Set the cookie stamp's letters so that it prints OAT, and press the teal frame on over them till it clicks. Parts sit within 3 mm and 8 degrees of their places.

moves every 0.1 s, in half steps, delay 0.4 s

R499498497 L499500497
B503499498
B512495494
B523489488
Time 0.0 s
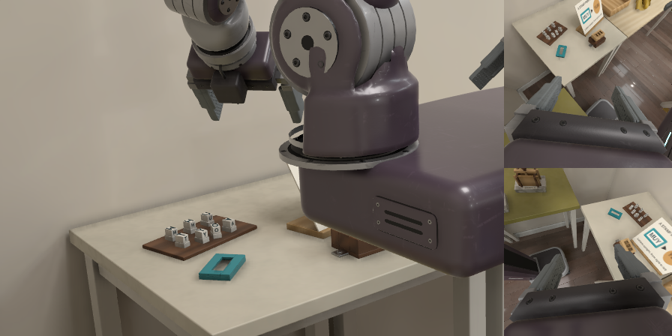C516 R582567559427569495470476592094e615463541 L495553508518571568595505469094e506450450

L497500510 B534484483
B544480478
B552477474
B556474471
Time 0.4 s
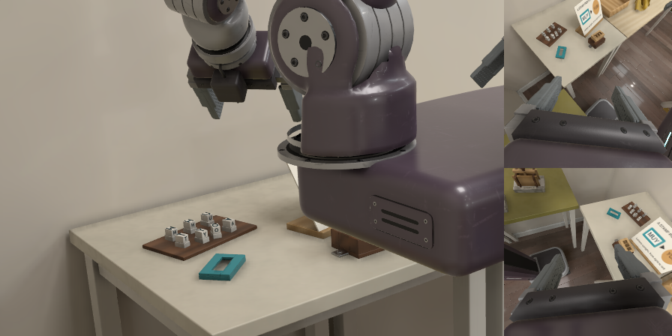C516 R584566564427569497473475593094e616463545 L495553515520570568594505467094e505450456

B558473470
B558473471
B555475472
B550477474
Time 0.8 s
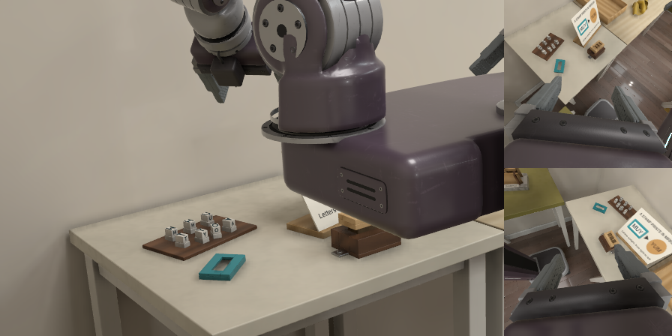C516 R588567586427569501479476595094e620463564 L496554542525571566592505461094e502450484

R499498496 B542481478
B533485483
B523490488
B512495494
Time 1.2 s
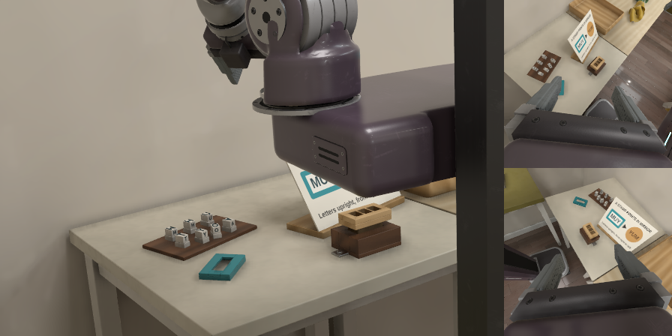C516 R597567612428569508488476596094e625463585 L501554578531571563588504452094e501450515

hold
hold
hold
hold
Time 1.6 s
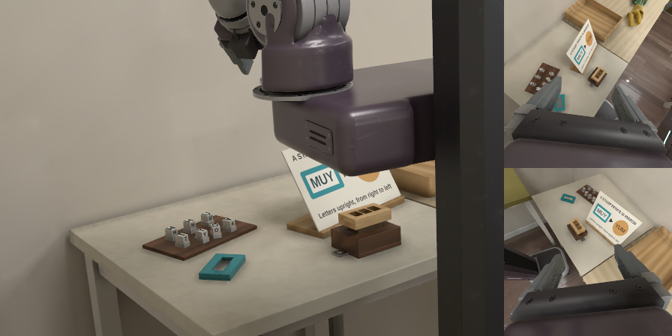C516 R600567620428568510491476597094e628462593 L504554588533571562586505450094e502450528

hold
L497500505
L490502508500504502500
L477512517499514506500
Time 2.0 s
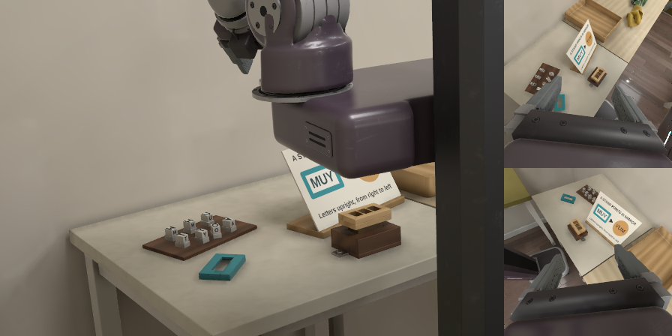C516 R600567618428569510491476597094e628463594 L503553587533571563586505450094e502450528

L464528528498524510500
L455554538496538517500
L450576543494554523500
L447590544491570529500
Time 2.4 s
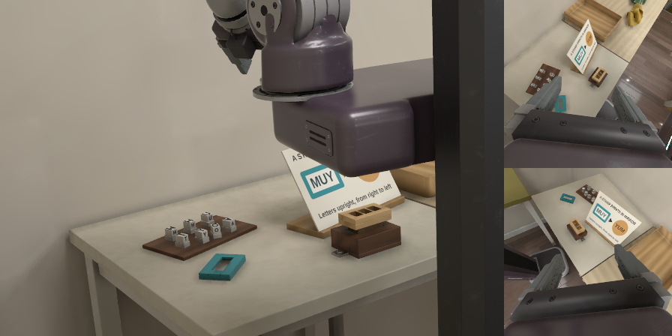C516 R600567619428568510491476597094e628463594 L500555590535572559582507444094e499451532

L444596544490578532460
L442598541491582535460
L443596539492586539460
L441596539492586541460
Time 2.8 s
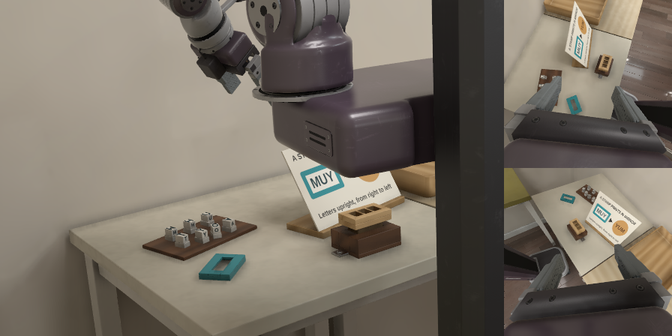C516 R600567619428569510491476597094e628463594 L489572600542583537548514414094e484461551

L436594542494584542469
L435594545496576540500
L434594547498566539500
L436594550502548533500
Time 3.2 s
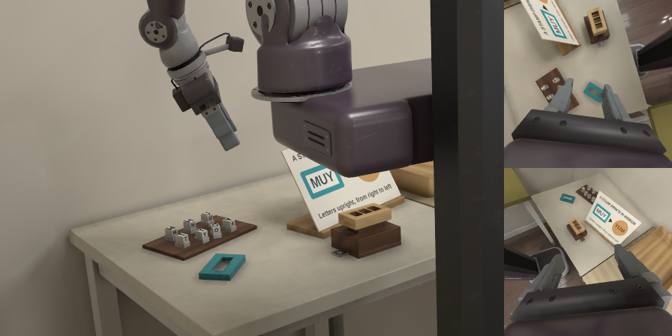C516 R600567619428569510491476597094e628463594 L476593609531595506484512402023e477478572

L439592553506532526500
L447584546508516518500
L455572540507504512500
L471550526
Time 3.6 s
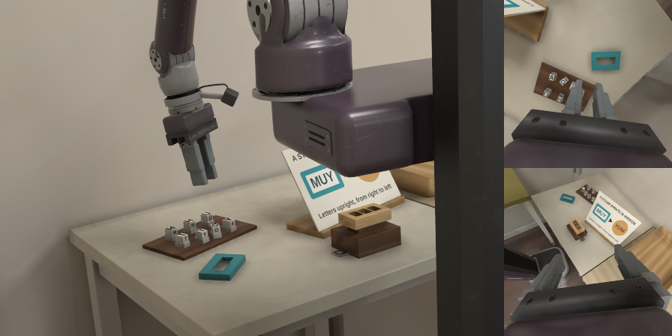C516 R600567619428569510491476597094e628463593 L462614620507600496443501418023e477499585

L484526513
L495508505
L500500500504500501500
L500498498
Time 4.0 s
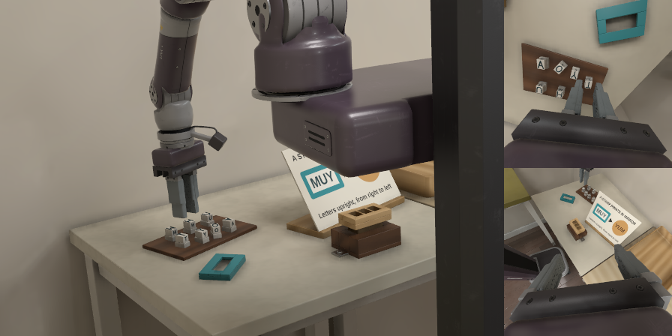C516 R600567619428569510491476597094e628463593 L454627628500600498439499421023e475517588

hold
hold
hold
hold
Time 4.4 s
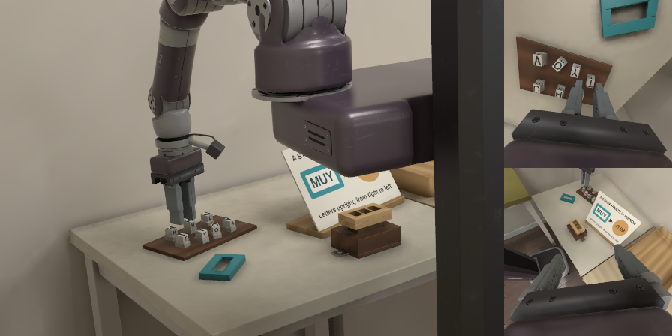C516 R600567619428569510491476597094e628463593 L454628628500600500439500421023e475518588

L499496496
hold
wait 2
L497502497
L493506496
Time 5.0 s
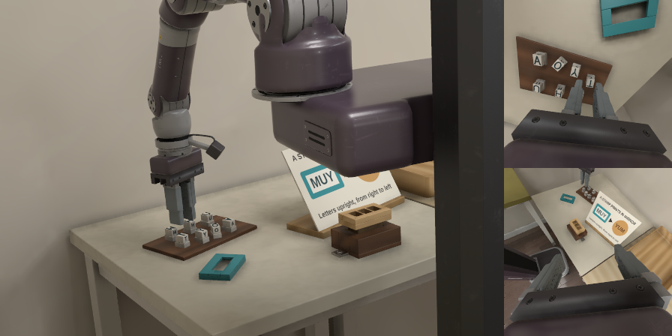C516 R600567619428569510491476597094e628463594 L454628628500600500439500421023e474518588

L493514494500498500500
L493524494
L495530497
L497532497
L499524498
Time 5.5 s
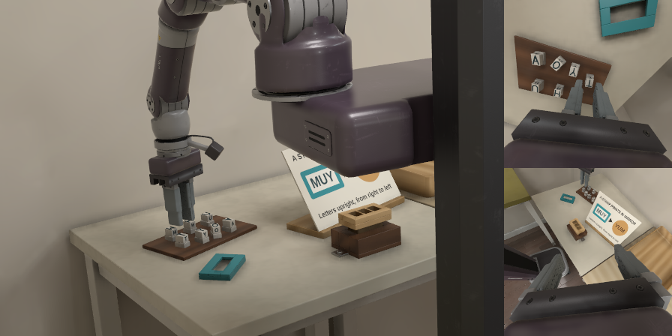C516 R600567619428569510491476597094e628463594 L453630628500600500440500420023e474520588

L500514498
L500506498
hold
hold
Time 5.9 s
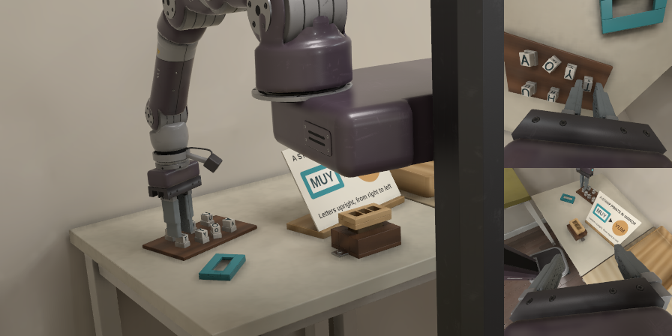C516 R600567619428569510491476597094e628463593 L452636627500600500440500420023e473526588

L500498498500500500477
hold
hold
hold
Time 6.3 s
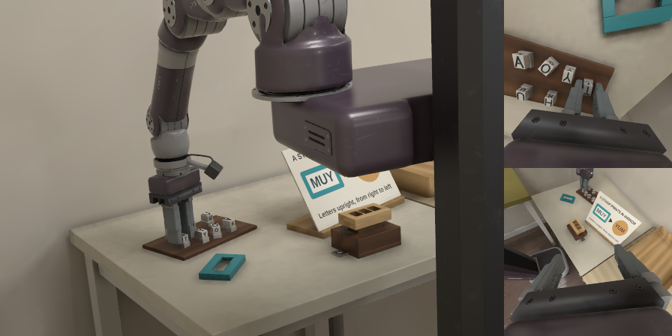C516 R600567619428569510491476597094e628463594 L452637628500600500440500420023e473527588

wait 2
L499488498
L501476496
L507454496500502500500
L518432494500504502500
L544420490497506503500
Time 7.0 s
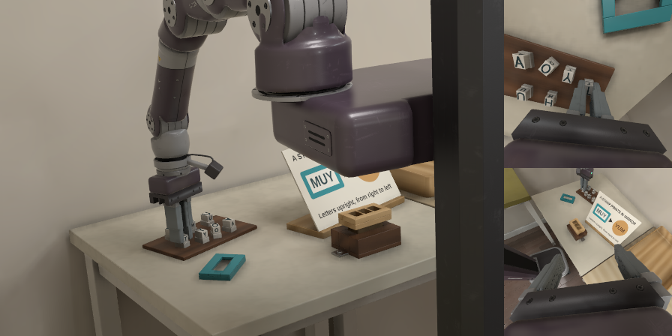C516 R600567619428569510491476597094e628463594 L452637628500600500440500420014e473526588

L574422486497510503500
L598434479497514503500
L611450477497514503500
L616472476497514505500
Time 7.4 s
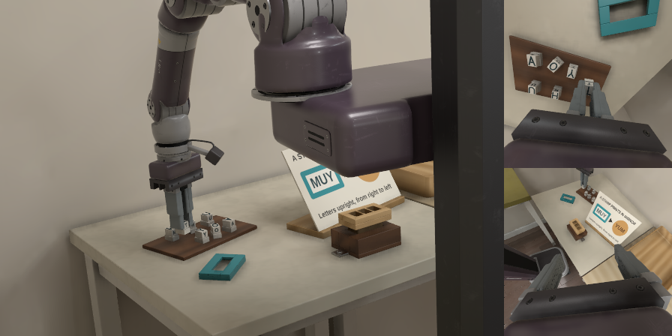C516 R600567619428569510491476597094e628463594 L455626627499600500438499421014e477512588

L617490476497514505500
L617498476499514504500
L618498474499514504500
L616498474499516504500
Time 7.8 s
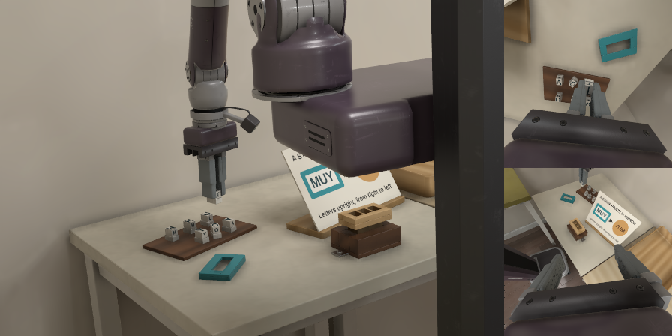C516 R600567619428569510491476597094e628463594 L480613623494600499431495428014e492497589

L616500476499516504500
L616502476499514504500
L611504477499514504500
L594510480501512502500
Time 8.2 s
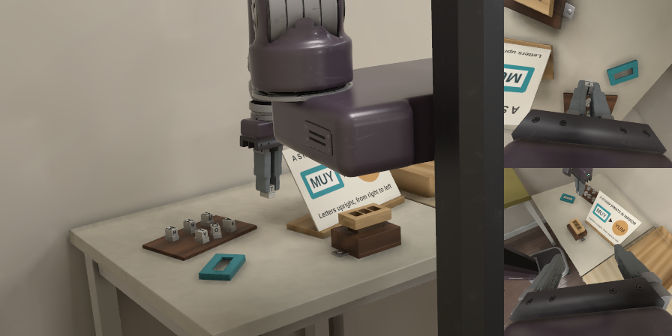C516 R600567619428569510491476597094e628463594 L502613619490600499424492435014e511494588

L570514483501510502500
L540512489500508502500
L516506494
L503502497
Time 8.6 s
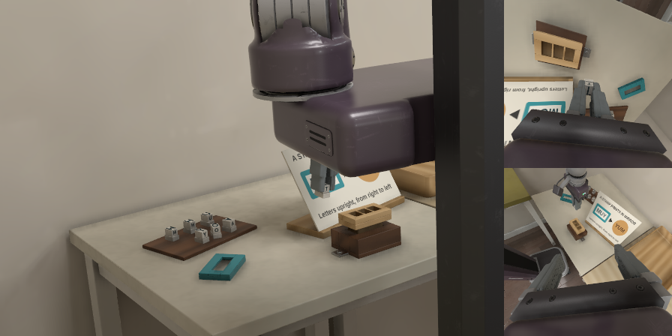C516 R600567619428569510491476597094e628463594 L526614615486599500418489443014e529495586

hold
hold
hold
hold
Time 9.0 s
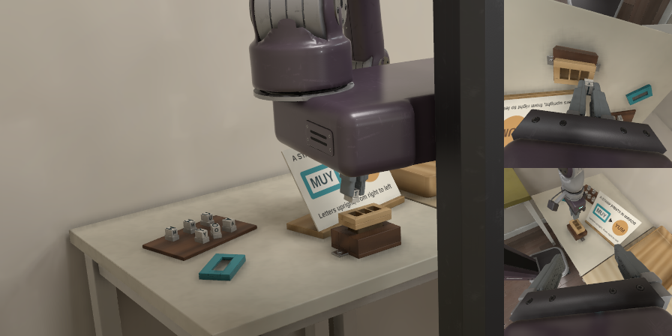C516 R600567619428569510491476597094e628463594 L534616613485599501416488447014e533497585

L503500497
L506504500500502498500
L506510500
L502516499
L500516498
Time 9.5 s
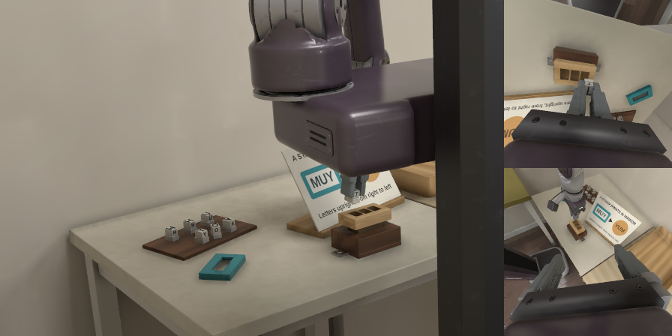C516 R600567619428569510491476597094e628463594 L534616613485599501416488447014e533497585

L499514498500500500500
L499512498
L500508498
L503504497
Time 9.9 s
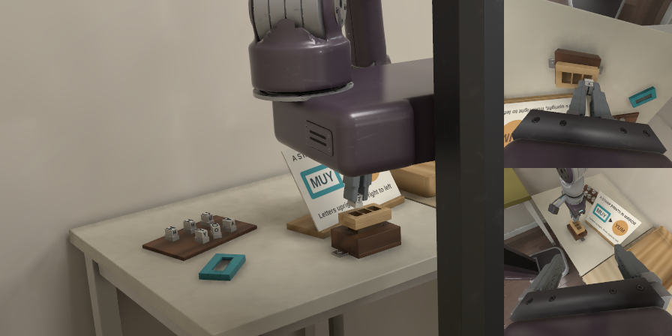C516 R600567619428569510491476597094e628463594 L535620613486599501416488447014e534500586

L503502495
L503502497499500496500
L500504498498500491500
L497508497500500485500
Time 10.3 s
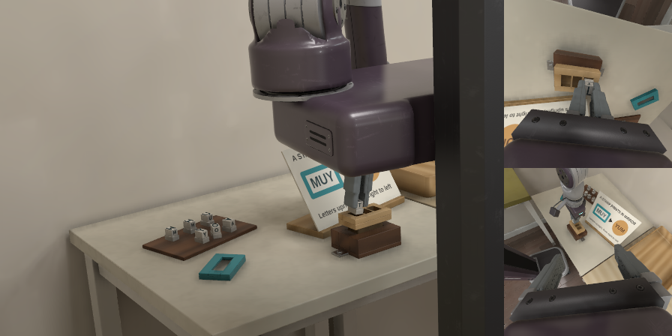C516 R600567619428569510491476597094e628463594 L536622613486599501416488448014e534502586

L496512499500498484500
L496516499500498485500
L496516499499500489500
L497516497500500494500
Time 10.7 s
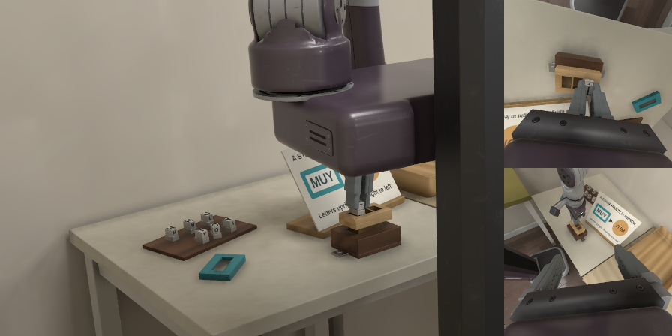C516 R600567619428569510491476597094e628463594 L536622613492600500415493448014e532502587

hold
hold
hold
L499496498500500500510
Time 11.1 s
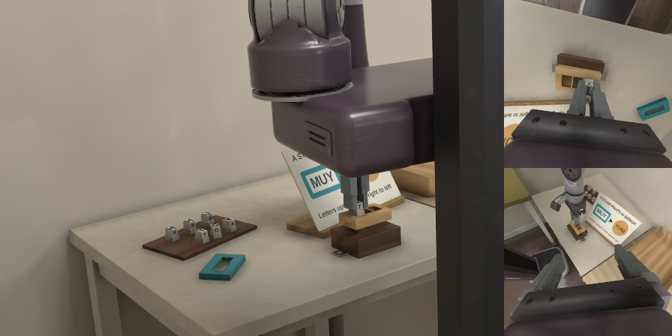C516 R600567619428569510491476597094e628463594 L535625613500600499415500447014e529503589

L499498498500500500508
L499498498
L499488498
L494478499500504500500
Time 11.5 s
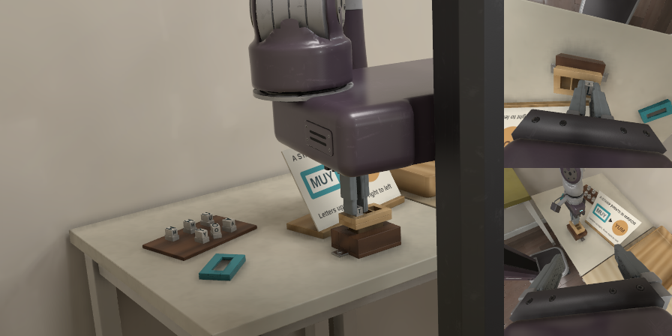C516 R600567619428569510491476597094e628463593 L535625613500600499415500447024e528503589

L475466500500516500500
L452462502500528500506
L422474507500540498500
L400490514500548498500
